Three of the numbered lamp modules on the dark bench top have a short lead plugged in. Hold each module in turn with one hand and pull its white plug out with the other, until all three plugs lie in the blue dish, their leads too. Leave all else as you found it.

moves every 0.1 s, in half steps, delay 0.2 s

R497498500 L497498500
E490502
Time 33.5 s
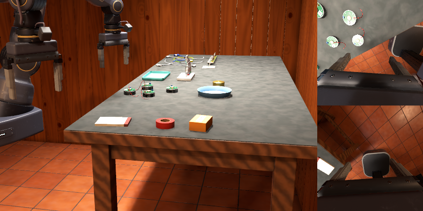C515 R425555485500600500427500431110e352473500 L454563641500600500428500431110e403466596

E466506
E432512
E401518
E381521
E379522
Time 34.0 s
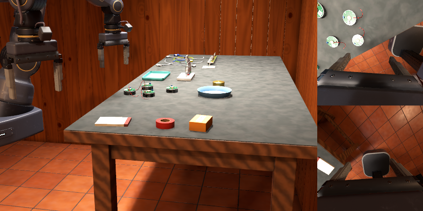C515 R425555485500600500428500431110e352473500 L454563641500600500428500431110e403466596

E393519
E424514
hold
hold
hold
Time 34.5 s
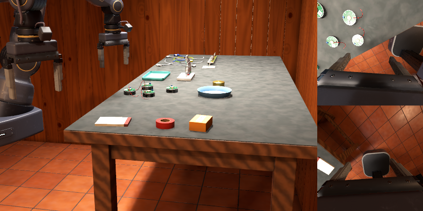C515 R425555485500600500428500431110e352473500 L454563641500600500428500431110e403466596

hold
hold
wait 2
R498500506500492498460 L520498495502498498460
R499502512500482496460 L547500489506498496460
R501504520500472496460 L573502483508496493460
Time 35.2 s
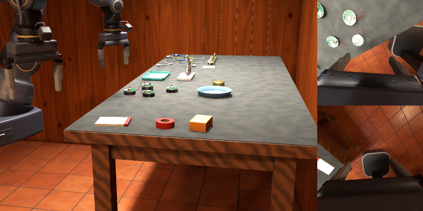C515 R425555485500600500428500431110e352473500 L454563641500600500428500431110e403466596

R502504524500464494500 L591504480509494491500
R504506526500462494460 L599506477509494489500
R502506528500462494460 L601508477511494489500
R502504526500462494460 L599510477511494489460
R502504526500462494460 L599510479511494489460
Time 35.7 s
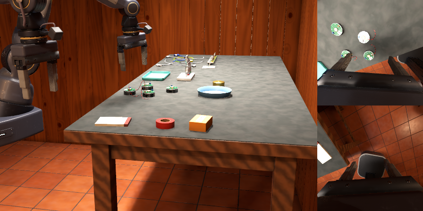C515 R426557491504600500452502413071e350472500 L477565636506599508432510428097e410469600

R502504526500462494460 L601510479511496489460
R502504526499462492460 L599512479509496489460
R500506526501462492500 L599514479509494489471
R502506526502462494500 L597514479511494489500
R502504528500462494500 L601516479511494489500
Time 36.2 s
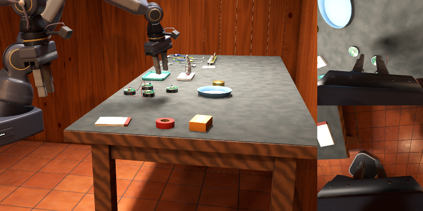C515 R428558499510599502486504401030e348471498 L505568630514597518437523426025e425478603

R502504528500462494500 L597518481511494489500
R502504528500462494500 L595520481511494489500
R502506526500462494500 L589520482509496489500
R502506526500462494500 L579522485508496493500
R502504526500462494500 L561520490506498496500
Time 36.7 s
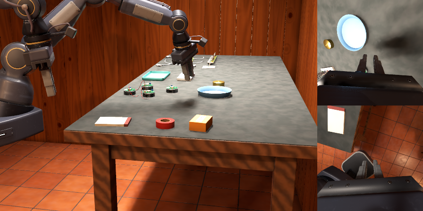C515 R429560506514599507522504402018e348471496 L532574625521593529444536425018e443492599

R502504526500462494500 L542520493
R500504526500464494500 L522516496
R500504522500470494500 L508508497
R501502514500478496500 L500500500
R498500506
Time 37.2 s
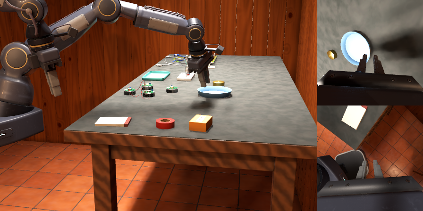C515 R430561513516598511554501416018e349472494 L545580622523592532445539426018e455506595

hold
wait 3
R496498500 L496496500
L496494500
R496498500
hold
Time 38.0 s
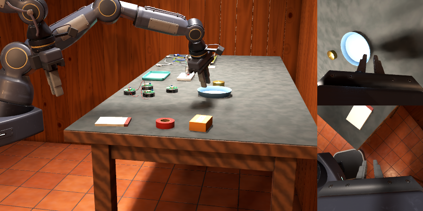C515 R430562514516598512560500420018e350473493 L545579622523592532445539426018e455506595

hold
L497514512494500502500
L498532522488500507500
L500546524487500509500
L501548518490500507500
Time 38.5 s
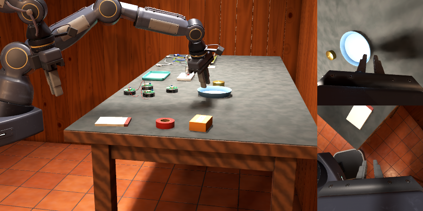C515 R430562514516598512560500420018e350472493 L544581624522593529445536425018e455507596

L503540512494500504500
L502528506
L500512502
L498500502
hold
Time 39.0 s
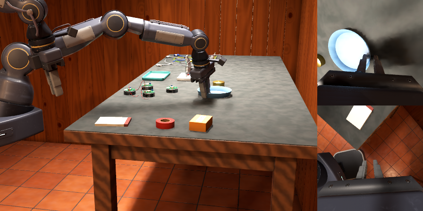C515 R430562514516598512560500420018e350472493 L546592627517596523443529423018e460520600

L496498500500500500482
hold
hold
hold
hold
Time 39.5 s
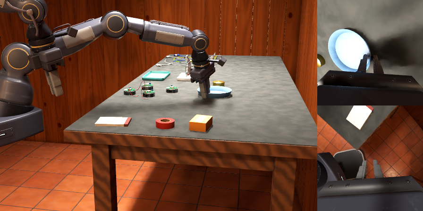C515 R430562514516598512560500420018e350472493 L546592628517596523443529423008e460520600

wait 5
L498498498
hold
hold
hold
L489488489
L480478477500498498500
L467472458500492498500
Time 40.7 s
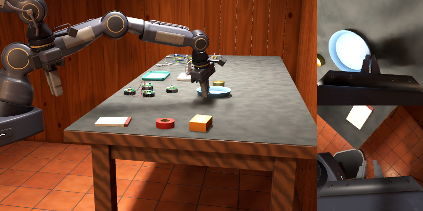C515 R430562514516598512560500420018e350472493 L546592628517596523443529423004e460520600

L454476441500484500500e475434482
L443478426500476500500e470432474
L436482416500474500500
L432488412500472500500
L432490412500472502500
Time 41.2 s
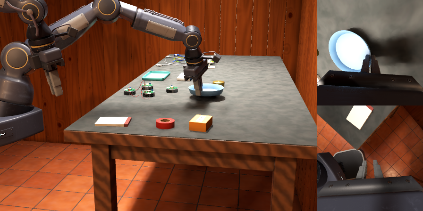C515 R430562514516598512560500420018e350472493 L536587615515596525452529417004e454504595

L432494412500472502500
L432494411500472500500
L432496412500472500500
L432500411500472502500
L434504414500472502500
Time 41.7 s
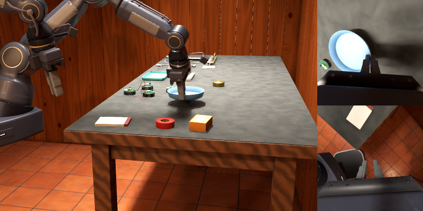C515 R430562514516598512560500420018e350473493 L519585591508596528475529408004e446490585

L438504416500472500500
L443506426500476500500
L449510435500480500500
L458512447500484500500
L467512458498490500500e503504488
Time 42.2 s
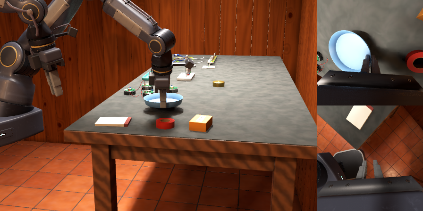C515 R430562514516598512560500420018e350473493 L502587569501596530499530404004e442485575

L476514472
L485516483
L491512493
L496506498502500500514
hold
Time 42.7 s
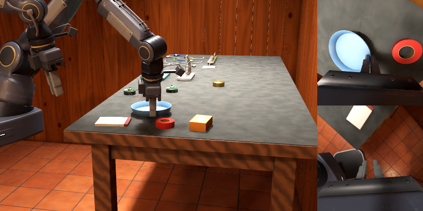C515 R430562514516598512560500420018e350473493 L494591559498596529507529404004e442485571

L500500500500500500500
hold
L498498500
hold
hold
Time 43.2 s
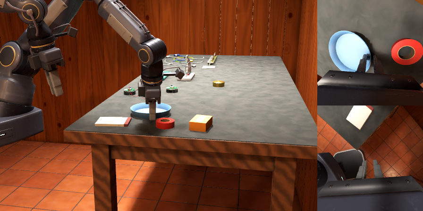C515 R430562514516598512560500420018e350473493 L494592558498596529507529405018e442486571

hold
L498490498
L498480496
L497468490
L497460492498498500540
L495456516492490505540
L493458547487480511540
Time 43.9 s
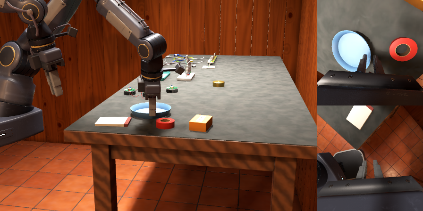C515 R430562514516598512560500420018e350473493 L494588557498596529507529405018e441485571

L491468571483472513540
L490476581481470515535
L490482589481470515500
L488486587481470515500
L488488585481470515500
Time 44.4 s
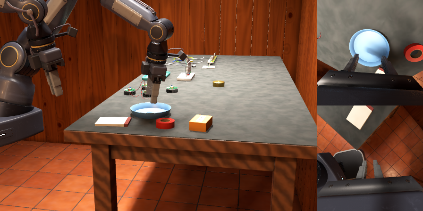C515 R430562514516598512560500420018e350473493 L493579573483598513525517405069e437482581

L490490585481472513500
L490492587483472513500
L488492589483470515500
L488494585481470515500
L488494587481470515500
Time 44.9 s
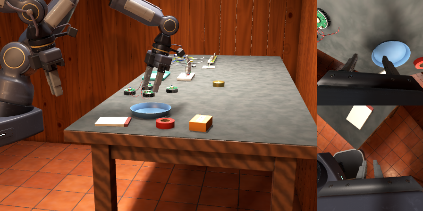C515 R430562514516598512560500420018e350473493 L491577596469595489549506413070e439485593

L488496589481470515500
L488498589481470515500
L488500587481470513500
L490502581483472513500
L489504577487478511500
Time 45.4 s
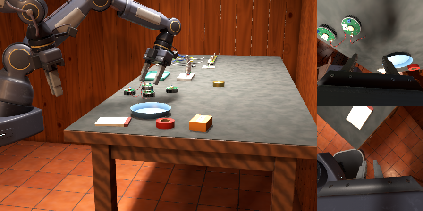C515 R430562514516598512560500420018e350473493 L488576620463585463571501429070e445496605

L490508565490486507500
L491510547
L494512530
L495508514
hold
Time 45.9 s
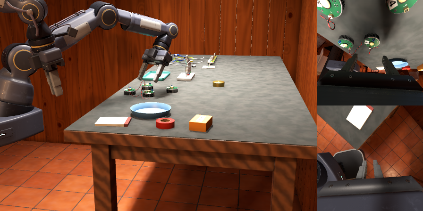C515 R430562514516598512560500420018e350473493 L487578637463579450580500440070e448512619

hold
hold
L506512502
L512528503500498500500
L506544498
L497548492500498500500
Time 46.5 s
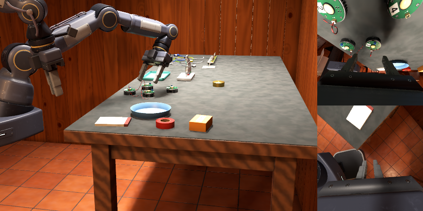C515 R430562514516598512560500420018e350473493 L487580638463579451580500440070e448515620

L493540490
L493526492
L496512496
hold
hold
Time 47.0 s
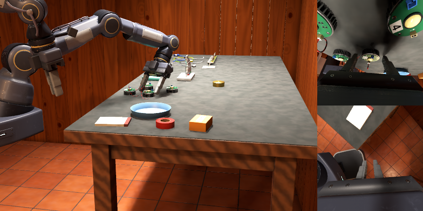C515 R430562514516598512560500420018e350473493 L488591637464579450581500441070e450519620

L498498500500498500460
L498498498500498500460
L496498498500500500460
hold
hold
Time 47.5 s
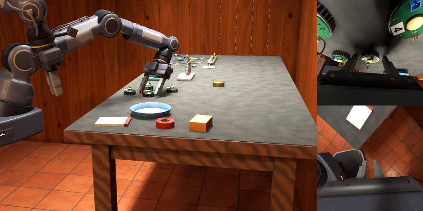C515 R430562514516598512560500420018e350473493 L488591637464579450581500442070e450520620

L498498500500500500460
L498498500500500500490
L498498500500500500490
L498498500500500500490
hold
hold
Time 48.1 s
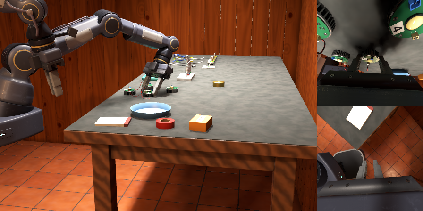C515 R430562514516598512560500420018e350473493 L488591637464579450581500441049e450520620

L496498500
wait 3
R505500520502496498500 L491484489
R515500543502494498500 L484472473500498500500
R523504567500492498500 L472468450500496500500
R530508584500490498500 L461472429500494500500
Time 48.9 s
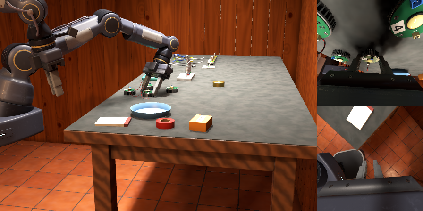C515 R431562516517598513560500420018e350473493 L487590636464579450581500442049e450518620

R534512592502490498500e546524553 L454478415500494500500
R535514594502490498500 L452486409500492500500
R535516594502490498500 L451492407500492500500
R535518594502490498500 L451496407500492500500
R535520594502490496500 L454502409500492500500e464454478
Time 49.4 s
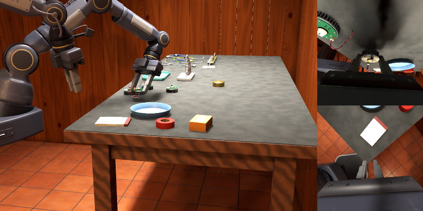C515 R439564537516597515567500426018e361478505 L477585617467579448584500446049e442496610

R535522594502488496500 L456508419498494500500
R535522594502488498500 L463512432498494500500
R534524590502490498500 L472516448
R534526590504490496500 L480520465500498500500
R532524582504492496500 L489518483
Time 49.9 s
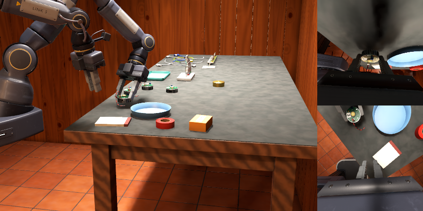C515 R450570562516597518574500433018e373490519 L466586595470579446588500452049e433484604

R527522572502494498500 L493514492
R522520557500496498500 L498508498
R517516541 L498506500
R512510523 L498504500
R505506512
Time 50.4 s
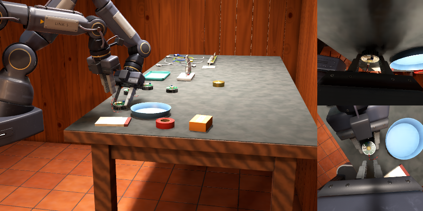C515 R458576581516597520578500438018e381508533 L463591590471579446588500453049e434484603

L498504500
hold
hold
R498498500
R500500500
R502512502
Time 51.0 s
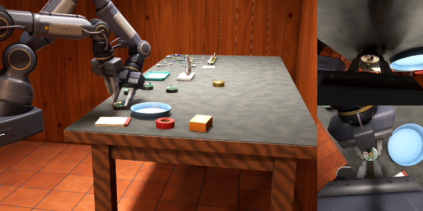C515 R460579586516597520579500438018e382513536 L464591590470579446588500453049e434485603

R506526504
R506532504
R502530502502502500500
R498524500
R496518500
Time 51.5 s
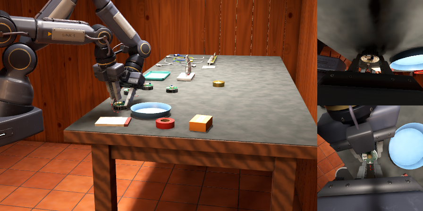C515 R462584587516597520579500438018e384518537 L464591590470579446588500453049e434485603

R498508500
hold
hold
R498498500500500500483
hold
hold
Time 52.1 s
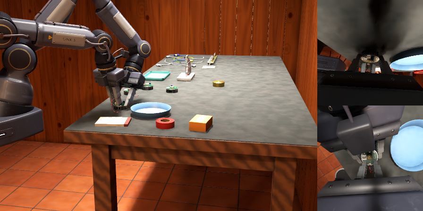C515 R462588587516596521578500438018e384519537 L464591590470579446588500453049e434485603

hold
hold
hold
R498498498
hold
